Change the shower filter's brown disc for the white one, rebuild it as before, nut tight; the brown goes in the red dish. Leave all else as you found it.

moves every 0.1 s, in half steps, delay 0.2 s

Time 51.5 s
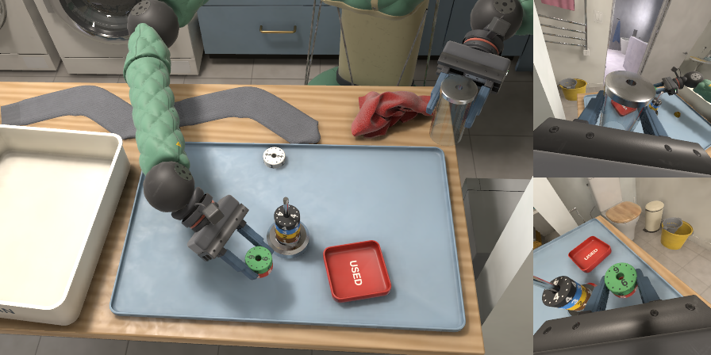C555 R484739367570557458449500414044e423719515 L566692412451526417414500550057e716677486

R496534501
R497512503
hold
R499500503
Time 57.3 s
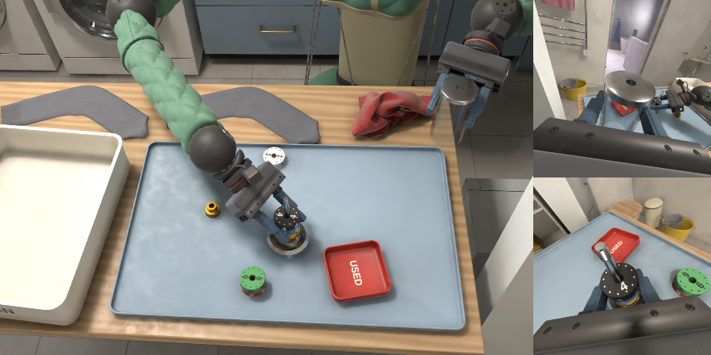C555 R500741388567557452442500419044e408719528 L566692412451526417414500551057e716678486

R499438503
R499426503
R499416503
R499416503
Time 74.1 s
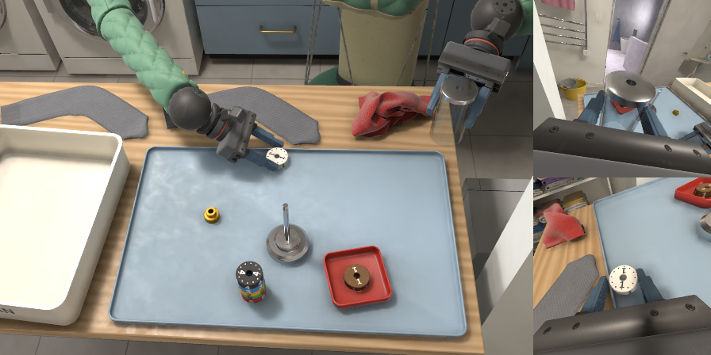C555 R492752441580557483479501402050e385720560 L566692412451526417414500550057e716677486

hold
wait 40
R496482495500506500500e502488493
R497456493e499472492
R497432475498512501500e503466484
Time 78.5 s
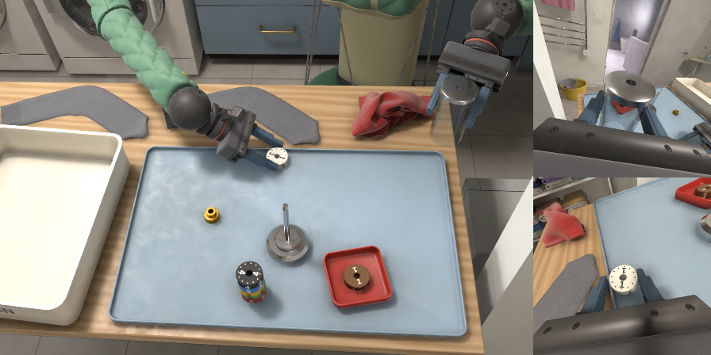C555 R492753441580557483479500402050e385720560 L566692412451526417414500551057e716677486

R498422456500516500460e510462471
R501424440500520500481
R499428430500522500500
R498432426500522500500
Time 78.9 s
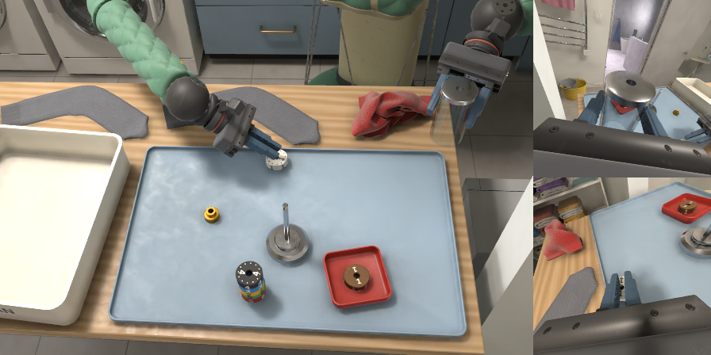C555 R492741435579557478473500404009e385713557 L566692412451526417414500550057e716677486

R499434428500522500500
R499432428498524501500
R500428425497524499500
R498436432497522499500
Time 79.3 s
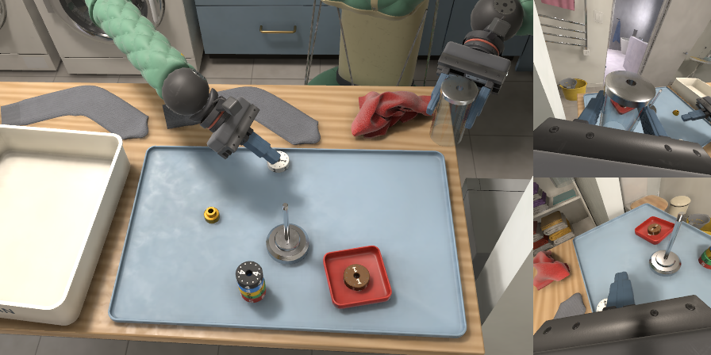C555 R492727419574558466457501410000e390703548 L566692412451526417414500550057e716677486

R498446443500518500500e531460458
R499462464500512500500
R499480485
hold
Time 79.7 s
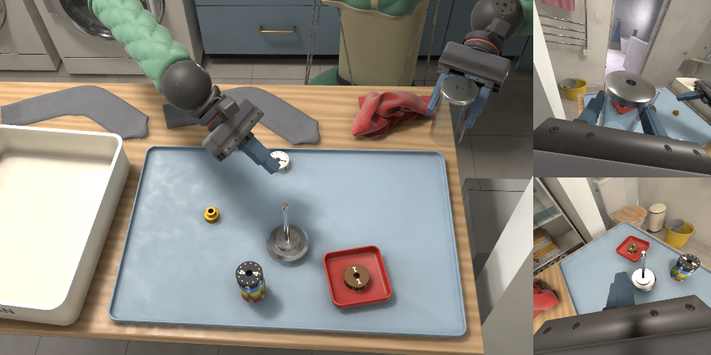C555 R492714404568557454444500417000e395693540 L566692412451526417414500550057e716677486

hold
hold
hold
hold
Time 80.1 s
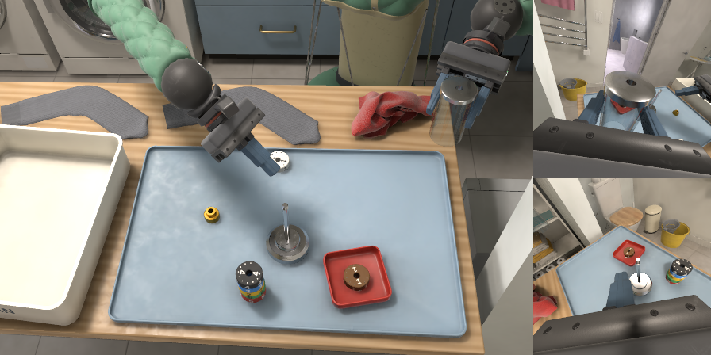C555 R492712401567557452442500419000e396691539 L566692412451526417414500551057e716677486

R500496504
hold
R500496504
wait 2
R501508519500514500510
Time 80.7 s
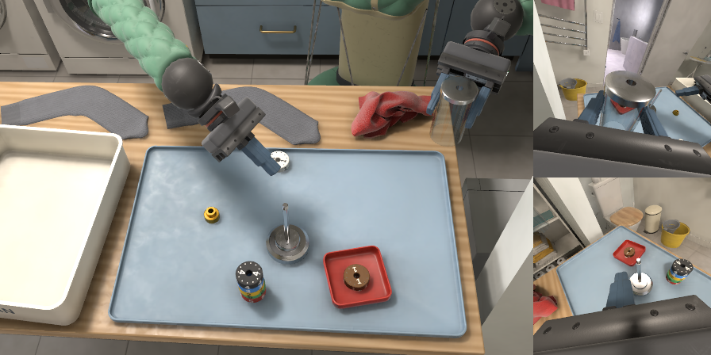C555 R492712402567557453442500419000e396691540 L566692412451526417414500550057e716677486

R501520538500526500518
R501526553498534501500
R502530557501536502520
R502530557501536502500
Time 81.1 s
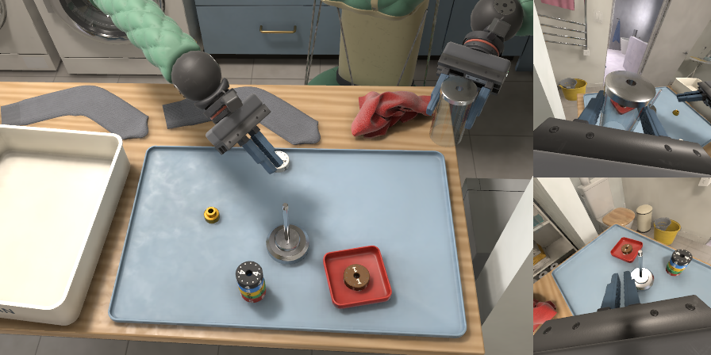C555 R493715407560557444432500427017e393687544 L566692412451526417414500551057e716677486

R503532554500534500511e491480521
R501532555502534499500e486534514
R500536558502538499510
R500532558500538500500
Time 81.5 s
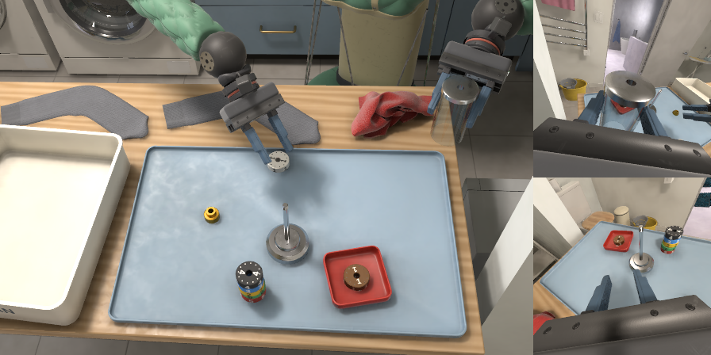C555 R494723419543558430415499447039e389674552 L566692412451526417414500550057e716677486

R501534561500540500510
R501532559500540500500e498548494 L501496504
R502534563498540501510e504546488
R501534561498538501500e505542485
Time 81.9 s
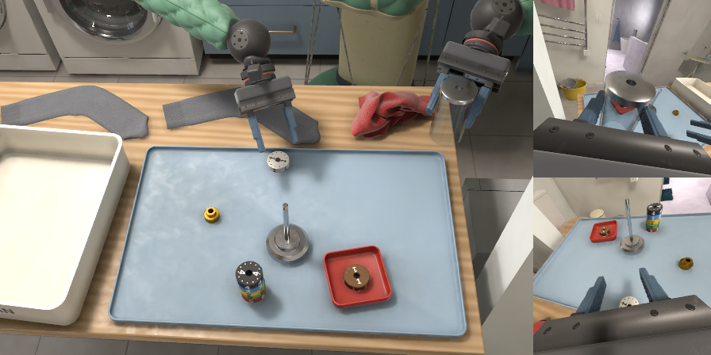C555 R493731431521558421403500474059e386685555 L566692412451526417414500551057e716677486

R500534562500538500508e511538479 Le493498492
R501534559502536499500e514536474
R502526552500532500500e516528473
R501520538500522500500e515518477
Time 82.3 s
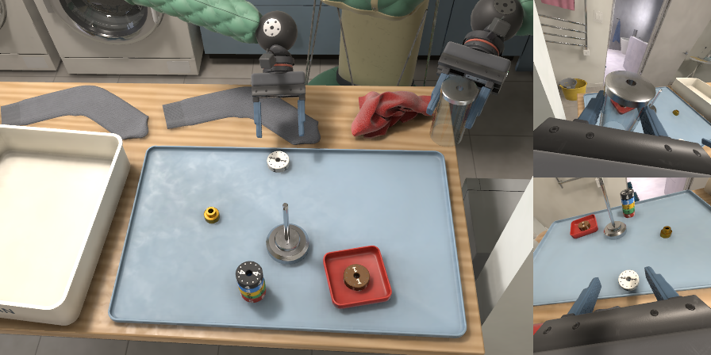C555 R494738444498557418400500503077e386694553 L566692412451526417414500550057e716678486

R498506518500510500500e508508488
Re504502494
R499498503
hold
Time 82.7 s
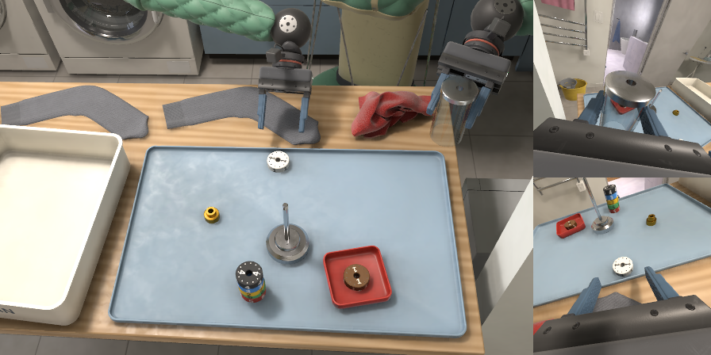C555 R494742451487557419401500516077e388697550 L566692412451526417414500551057e716677486

hold
hold
R498498501
hold
hold
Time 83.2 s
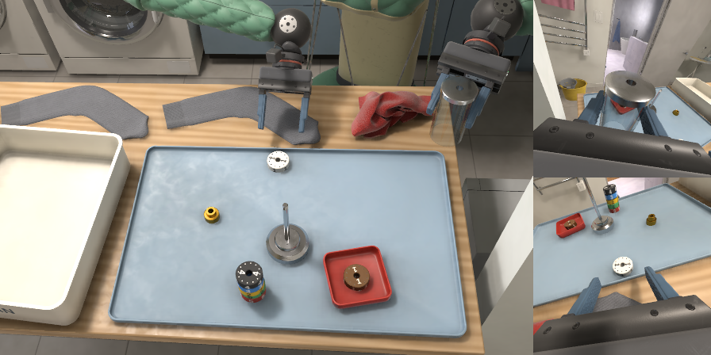C555 R494742450487557419401500516077e389697550 L566692412451526417414500551057e716678486

R499498498
R495512481500506500500
R492528460500510500500
R490534450500512500500
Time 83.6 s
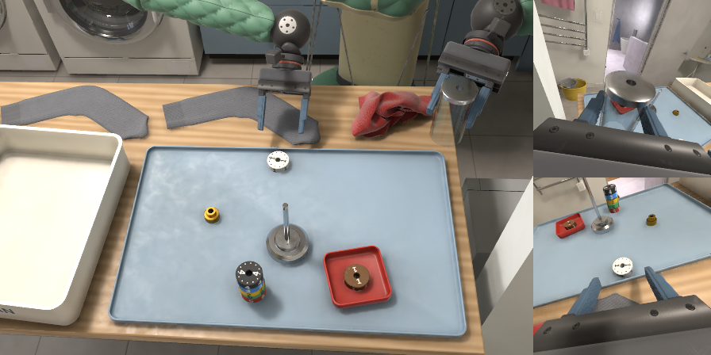C555 R494742449486557419401500517077e389697550 L566692412451526417414500550057e716678486

R489532453500512500500e524524468
R490526463500510500500e523514470
R493518475498508501500
R498510488
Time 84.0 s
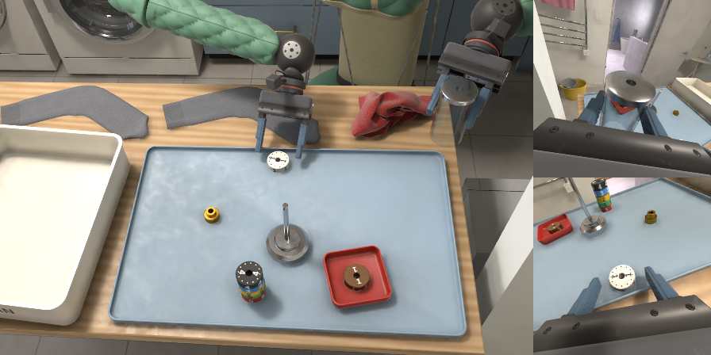C555 R492750439479558421403500525077e393702543 L566692412451526417414500550057e716677486

hold
hold
hold
R499496503500500500460
R499496503500500500460
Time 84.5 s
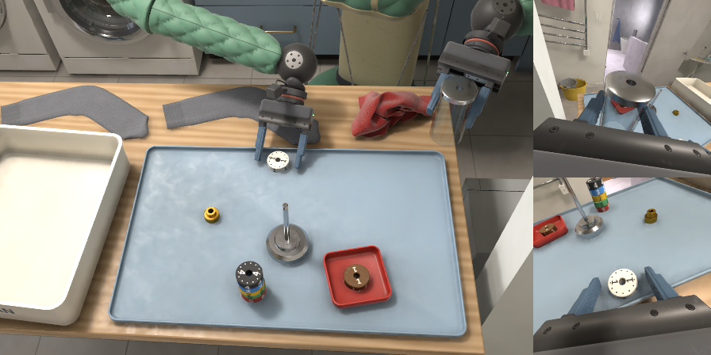C555 R491752436477557421404500528077e395704541 L566692412451526417414500551057e716678486

R499496503500500500460
hold
R499498503500500500460
R499498503500500500490
R498492501500500500490
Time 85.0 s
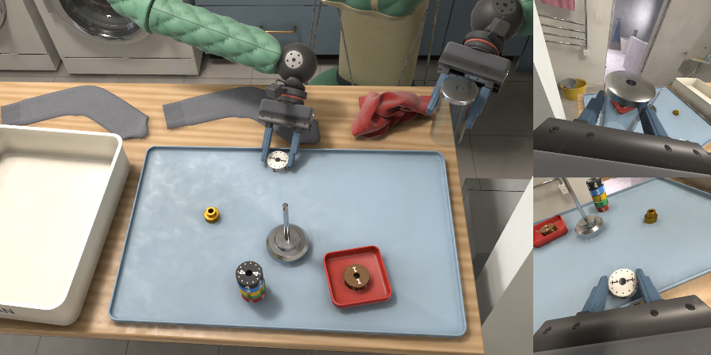C555 R491752436477557421404500528047e395704541 L566692412451526417414500551057e716678486

R499468498500496500490
R501442491500490500500
R501436478500480500500e490468512
R500446466499470498500e485468518
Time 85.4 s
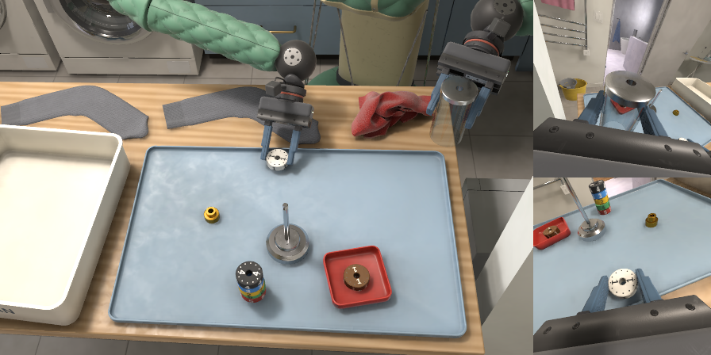C555 R491748435479557421403500526047e395702541 L566692412451526417414500551057e716678486

R501456461499464498500e486468520
R501464463500462500500
R501464463500462500500
R501466463499464498500
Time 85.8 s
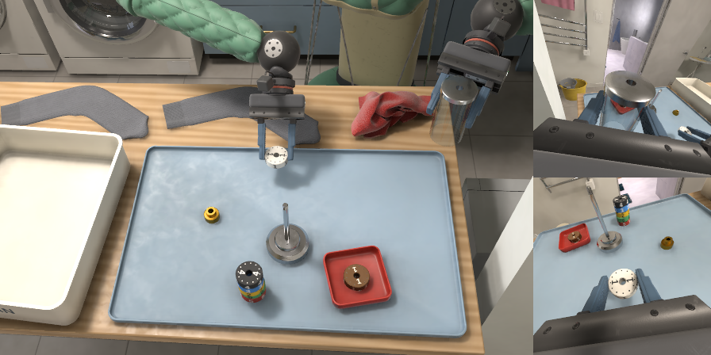C555 R491738427497558418400500504047e392695545 L566692412451526417414500551057e716677486

R501464463499464498500e500468504
R502464465500464500500e503456501
R500462466500464500500e506456498
R500462466500464500500e510458492
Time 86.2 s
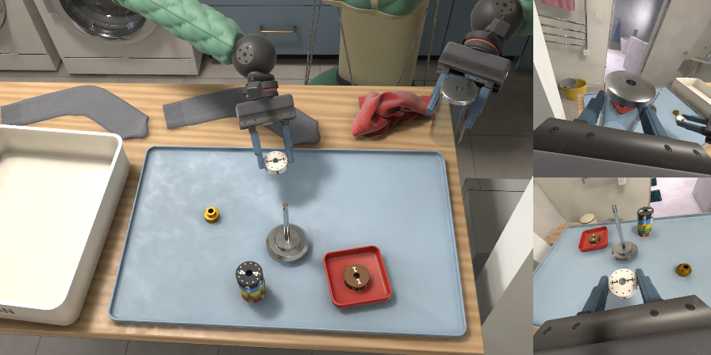C555 R492731419520558421403500476047e390688549 L566692412451526417414500550057e716677486

R500464466500464500500e516454486
R501464468497464499500e520464480
R501462468497466499500
R499464468500466500500
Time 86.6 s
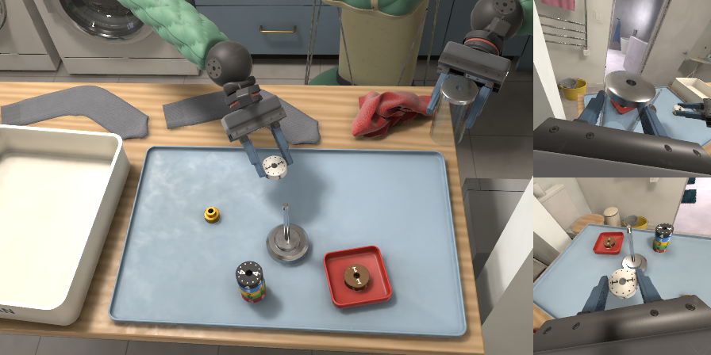C555 R492723410540558429413500451047e391677548 L566692412451526417414500550057e716677486

R500466470500466500500
R500466470500464500500
R500468472498466501500
R501472478497470499500
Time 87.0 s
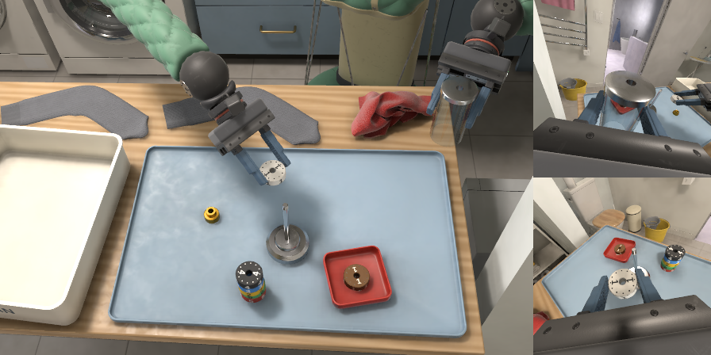C555 R492716403557558442428500430047e394680544 L566692412451526417414500550057e716677486

R500482489499484498500
hold
hold
hold
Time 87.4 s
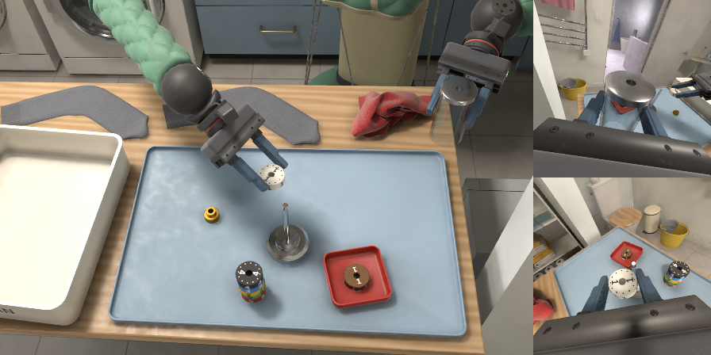C555 R492712398567557452442500419047e398690537 L566692412451526417414500551057e716677486

R506496487
R514496469
R521496460e539504456
R520496461e542502452
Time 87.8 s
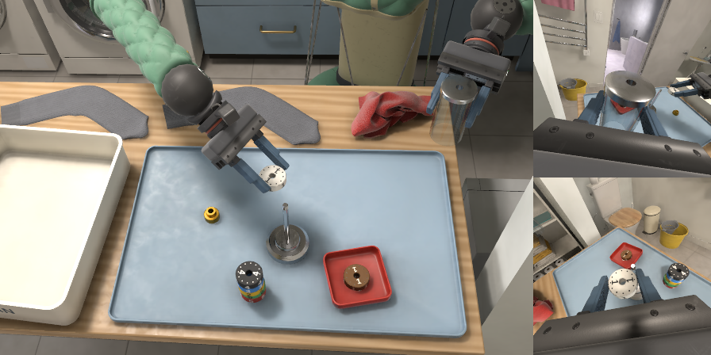C555 R493711396567557452442500419047e399690536 L566692412451526417414500550057e716677486

R516498468
R511502477
R506504487
R501508497
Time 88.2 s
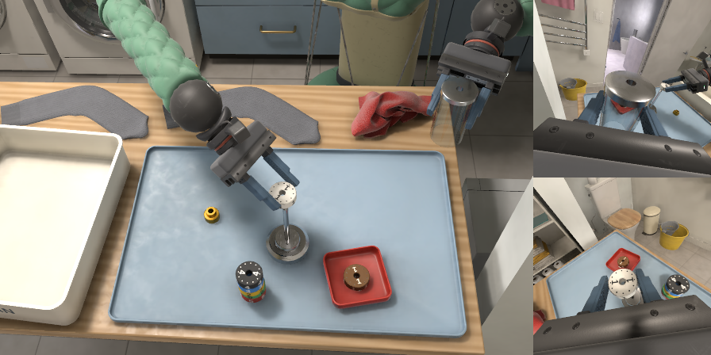C555 R497712388567557452442500419047e405690529 L566692412451526417414500551057e716678486

R499508503
R500508504
R500512504
R501516502
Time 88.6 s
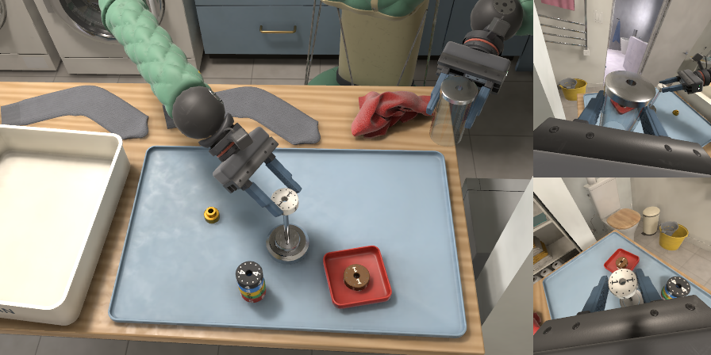C555 R498714386566557452441500419047e407691527 L566692412451526417414500551057e716677486

R499516503
R500514504
R500506504
hold
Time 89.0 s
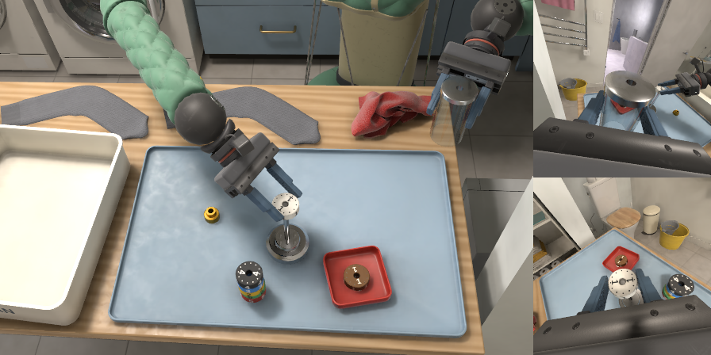C555 R498718386566557452441500419047e407693527 L566692412451526417414500550057e716677486

hold
hold
R499518503
R499542503
R499556503
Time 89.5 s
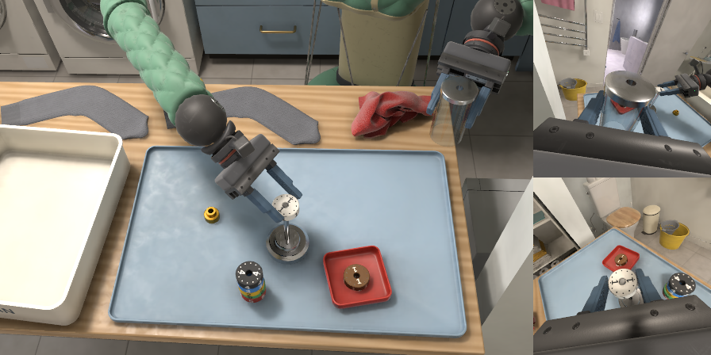C555 R498719386566557452441500419047e407694527 L566692412451526417414500551057e716677486

R499556503
R499558503
R499556503
R500552504
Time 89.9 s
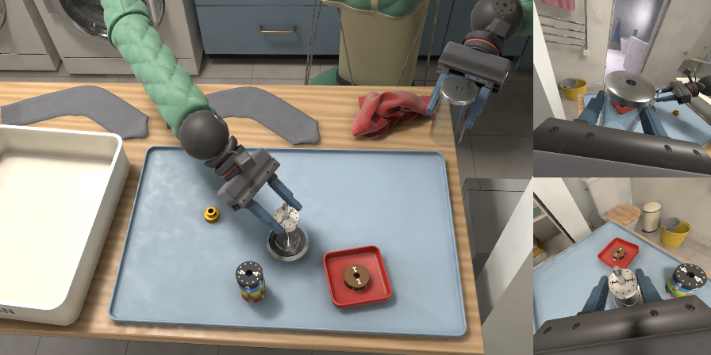C555 R498730386566557452441500419047e407700527 L566692412451526417414500551057e716677486

R500542504e512532491
R499530503e513522489
R499516503
hold
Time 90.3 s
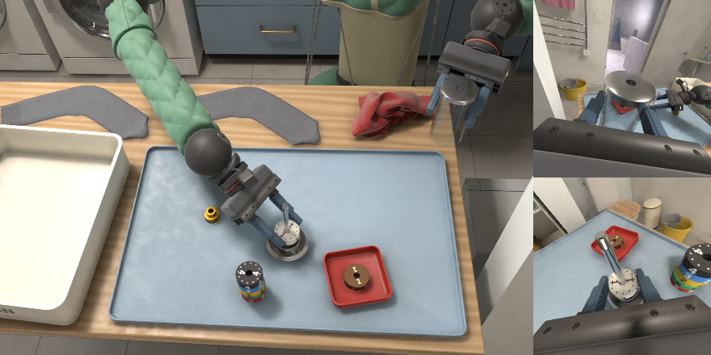C555 R498742386567557452441500419047e407707528 L566692412451526417414500551057e716677486

R499498503
hold
hold
R501500502500500500530
hold
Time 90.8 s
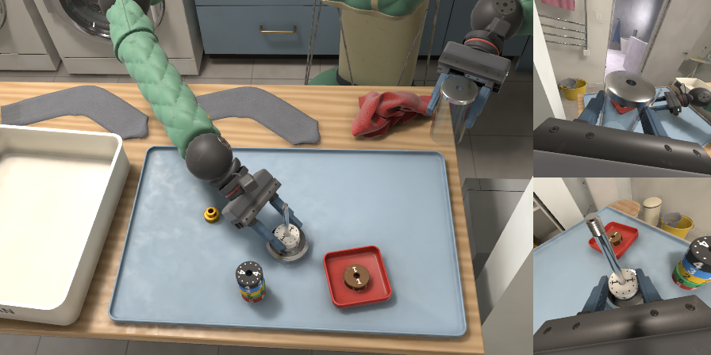C555 R498745386567557452441500419047e407707528 L566692412451526417414500551057e716677486

hold
hold
R499494503
hold
R488492513
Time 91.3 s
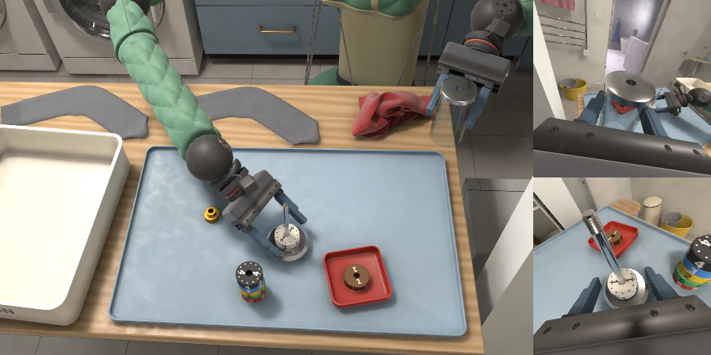C555 R498745386567557452441500419077e407708527 L566692412451526417414500551057e716677486

R466488528
R442482534
R427476527500498500500
R429474499500494500500
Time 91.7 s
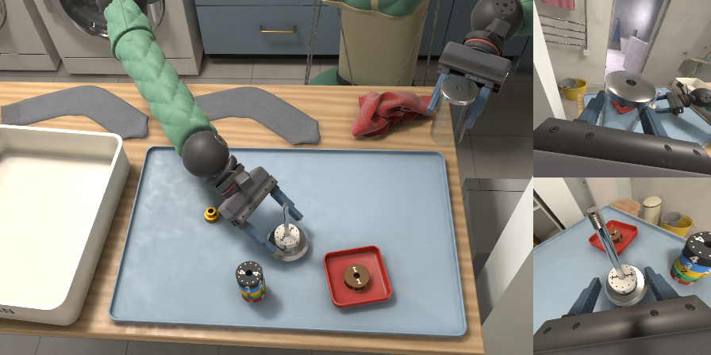C555 R494744389566557452441500419077e404707531 L566692412451526417414500551057e716677486

R437474457500492500500
R449474432500492500500
R451472425500492500500
R451474433498492501500
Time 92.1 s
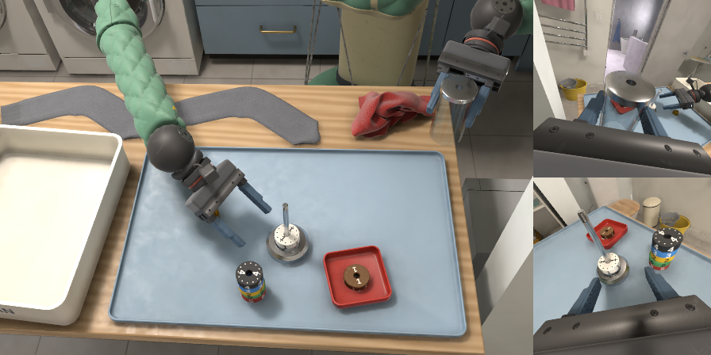C555 R480740387568557455444500417077e402709533 L566692412451526417414500550057e716677486

R458476443498494501500
R471480462
R486488484
R496494500
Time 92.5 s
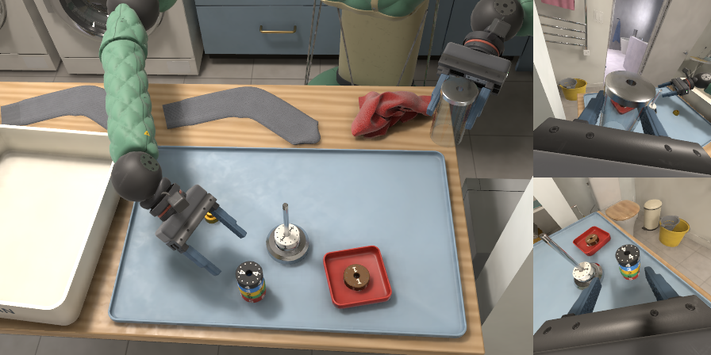C555 R469735372571557459449500414077e414709521 L566692412451526417414500551057e716677486

hold
hold
R524514489e536504470
R546530474e557516458
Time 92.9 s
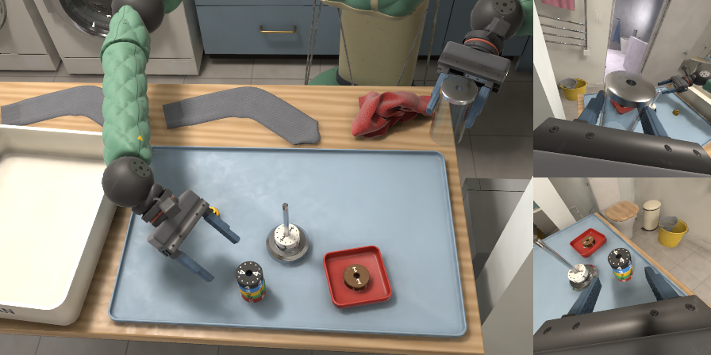C555 R468734370571557459449500414077e416708519 L566692412451526417414500551057e716677486

R557534470e565524452
R552534472e563520457
R539524479e556520466
R529514487e547514472
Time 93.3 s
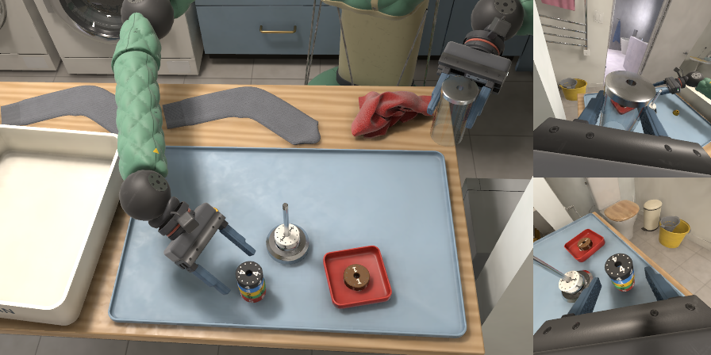C555 R476740365571557459450500414077e423710514 L566692412451526417414500550057e716677486

R515508494e537512480
hold
hold
hold
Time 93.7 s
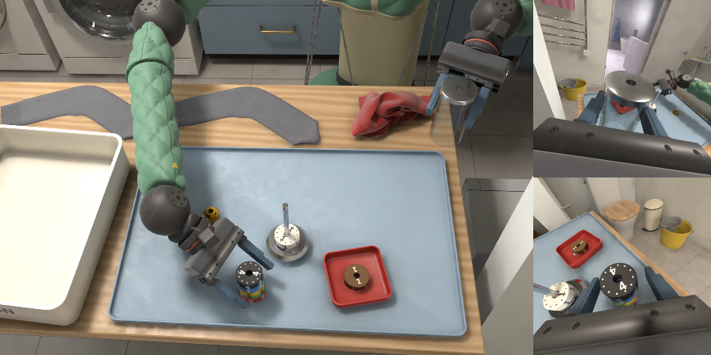C555 R483744361571557458449500414077e428711511 L566692412451526417414500551057e716677486

R500496504500500500460
R500496504500500500460
R499494503500502500460
R499494503500502500460
R500496504500500500460
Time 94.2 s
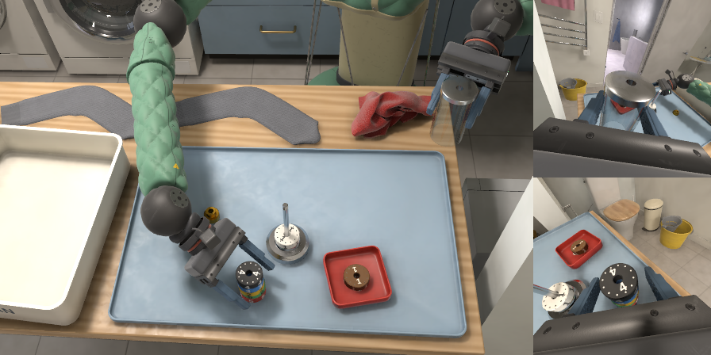C555 R483744361571557458449500414075e429712510 L566692412451526417414500550057e716677486

R500498504500500500490
R499494503500500500490
R500474504500500500490
R500446506
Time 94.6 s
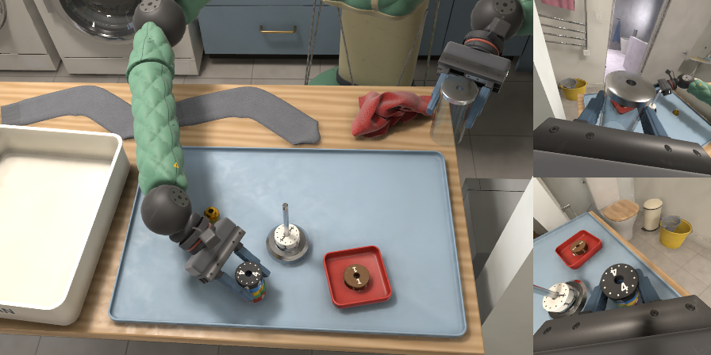C555 R483744361570558458449500414044e428711511 L566692412451526417414500551057e716677486

R501420515500504500500
R503404525500506500500
R501398532498508501500
R501404532497508499500
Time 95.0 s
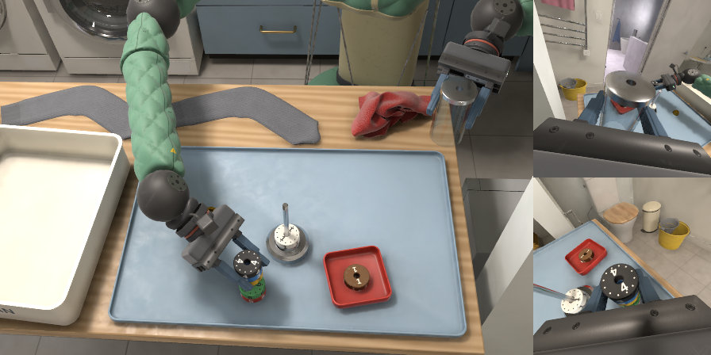C555 R483732362569558457447500415044e426706512 L566692412451526417414500551057e716677486

R503420526499506498500
R503440518502506499500
R500468511
hold
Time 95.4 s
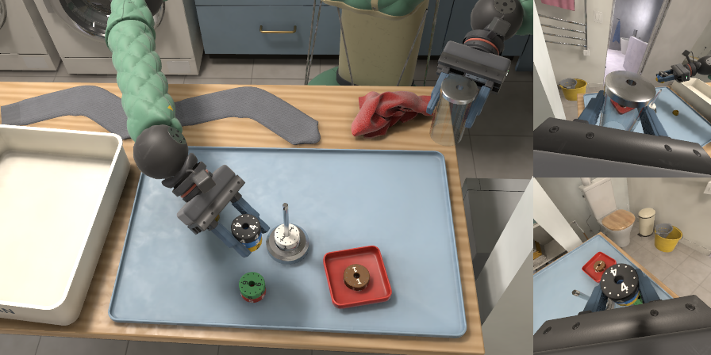C555 R484714368567557453442500418044e418696517 L566692412451526417414500550057e716677486

hold
hold
hold
hold
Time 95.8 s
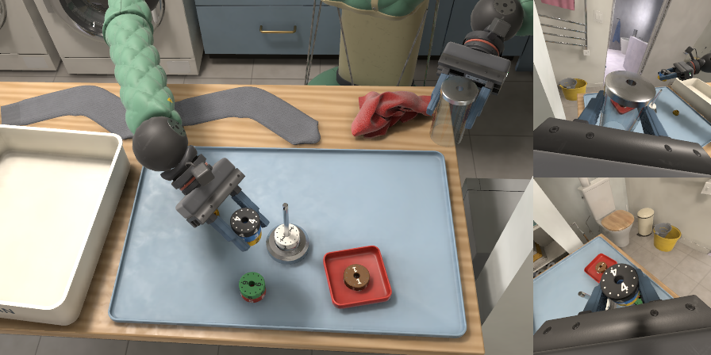C555 R484712369566558452442500419044e417694518 L566692412451526417414500551057e716677486

R500494504
hold
hold
R500496504
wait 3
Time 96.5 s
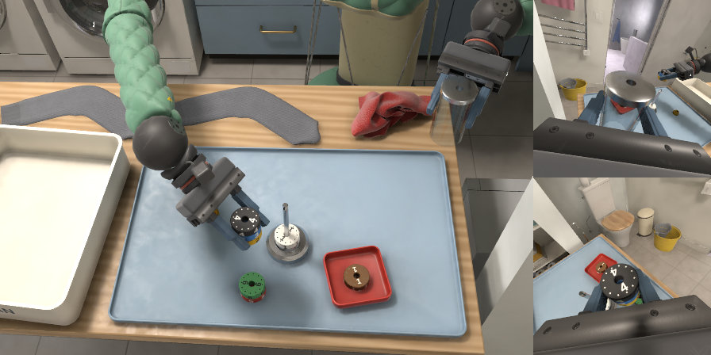C555 R484712369566558452442500419044e417693518 L566692412451526417414500551057e716677486

R513496517e506500493
R529494532
R534492541
R534496541
R538494539
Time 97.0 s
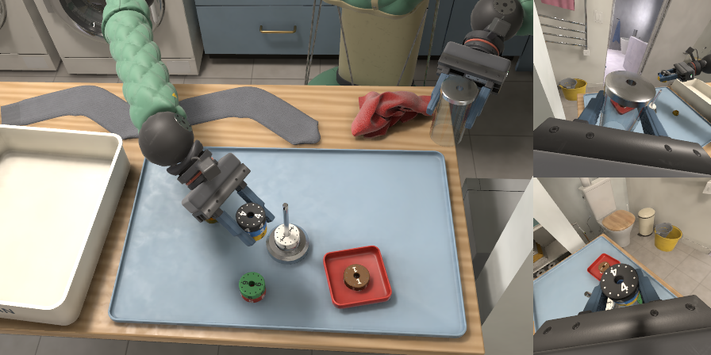C555 R487711372566558452441500419044e415692520 L566692412451526417414500551057e716676486

R538496539
R535496538
R532498535
R520504525
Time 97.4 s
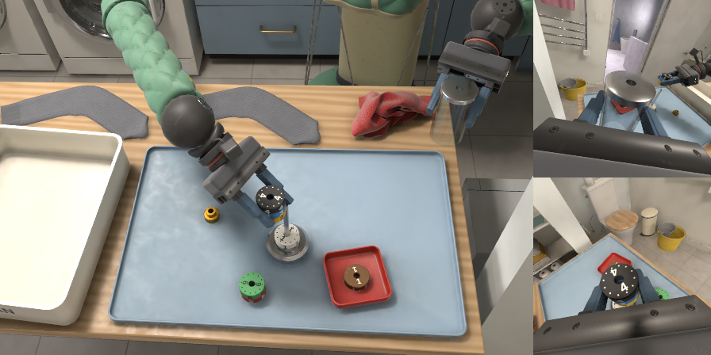C555 R495711380566558452441500419044e410690524 L566692412451526417414500551057e716676486

R507510512
R501510504
R499510503
R499512503
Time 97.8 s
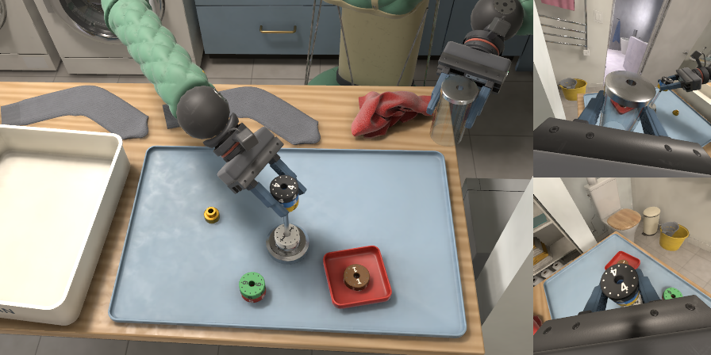C555 R500713385566558452442500419044e409690525 L566692412451526417414500551057e716676486

R499514503
R500514504e509514490 Le492498495
R500514504e508514493
Re509514490 Le493506492
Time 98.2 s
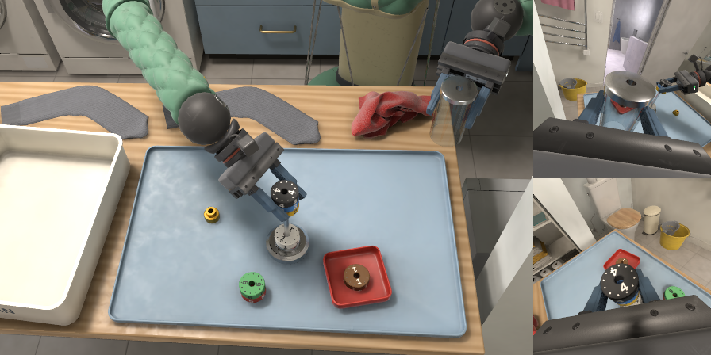C555 R500716385567558452442500419044e409692525 L566692412451526417414500551057e716676486

R499498503
hold
hold
hold
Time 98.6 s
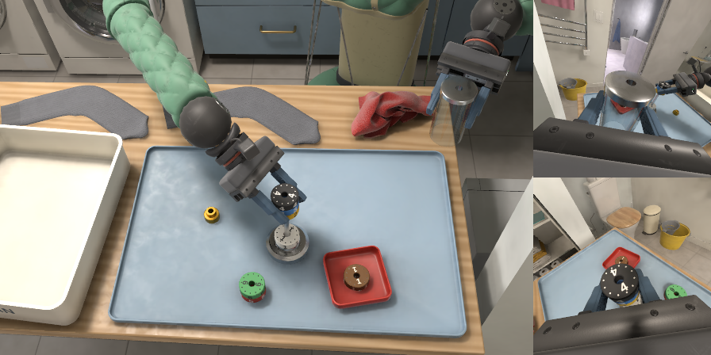C555 R500719385566558452442500419044e408693526 L566692412451526417414500550057e716677486

R499504503
R499512503
R499516503
R499512503
